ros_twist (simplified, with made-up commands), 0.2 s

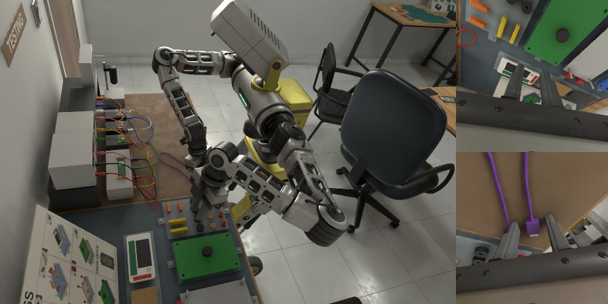R 250 72 16, -17 20 -97, -77 -64 0, 42. L 345 325 180, 25 6 -97, -25 97 0, 26. Base. Camera 523 797 902, -32 -65 -69, -94 30 15

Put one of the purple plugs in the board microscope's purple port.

right_twist: {linear: {x: 0.000, y: 0.001, z: 0.003}, angular: {x: 0.32, y: 0.23, z: 0.00}}
right_gripper: {position: 0.042}
left_twist: {linear: {x: 0.000, y: 0.000, z: 0.000}, angular: {x: 0.00, y: 0.00, z: 0.00}}
left_gripper: {position: 0.026}
cmd_vel: {linear: {x: 0.000, y: 0.000}, angular: {z: 0.00}}
